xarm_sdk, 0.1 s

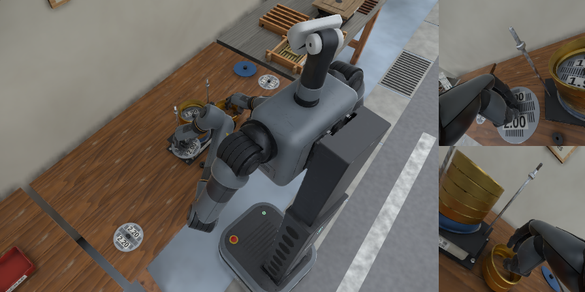R 471 -138 130, 36 4 -93, 92 15 37, 23, tips 17 27 123, 25 66 125, 6 66 124, -14 66 121. L 408 174 212, 1 -1 -100, -68 -73 0, 9, tips 16 -35 123, 25 -58 124, 6 -62 125, -13 -55 121. Base. Camera -253 583 1274, 43 -38 -82, -66 -75 0
right.set_servo_cartesian([470.9, -137.9, 129.7, 158.5, 1.1, 98.8])
right.set_gripper_position(200)
right.move_thumb(17.2, 27.2, 123.3)
right.move_index(25.3, 66.4, 124.8)
right.move_middle(5.6, 66.2, 124.4)
right.move_ring(-14.3, 66.1, 120.7)
left.set_servo_cartesian([407.9, 174.5, 212.0, 180.0, -0.6, -42.7])
left.set_gripper_position(76)
left.move_thumb(16.3, -34.8, 123.2)
left.move_index(24.5, -58.4, 124.1)
left.move_middle(5.6, -61.5, 124.5)
left.move_ring(-13.3, -55.2, 121.0)
base.move(0.0, 0.0, 0.0)

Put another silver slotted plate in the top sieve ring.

right.set_servo_cartesian([474.4, -160.6, 102.9, 158.5, 1.1, 97.7])
right.set_gripper_position(201)
right.move_thumb(17.3, 26.9, 123.3)
right.move_index(25.2, 66.9, 124.8)
right.move_middle(5.6, 66.2, 124.3)
right.move_ring(-14.3, 66.9, 120.7)
left.set_servo_cartesian([413.3, 138.9, 247.6, 179.9, -0.6, -45.5])
left.set_gripper_position(0)
left.move_thumb(18.7, -51.9, 117.2)
left.move_index(23.6, -49.3, 120.5)
left.move_middle(5.6, -54.7, 121.8)
left.move_ring(-13.7, -55.0, 120.9)
base.move(-0.2, 0.0, 0.0)
